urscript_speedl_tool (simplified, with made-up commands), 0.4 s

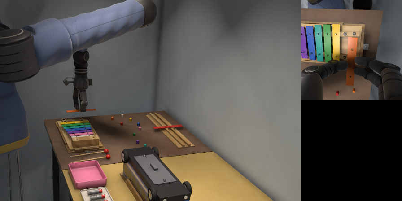R -298 649 1807, 2 100 -6, -36 6 93, 15, tips 0 -21 159, 15 17 161, -15 17 160. Base. Camera 719, 2 31 95, 100 -6 0

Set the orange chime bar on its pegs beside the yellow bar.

speedl(in_tool([0.088, -0.055, 0.044, 0.00, 0.00, 0.00]), a=5)
rq_move(255)
set_thumb([0.000, 0.000, 0.000])
set_index([0.000, 0.000, 0.000])
set_middle([0.000, 0.000, 0.000])
set_base([0.000, 0.000, 0.000])
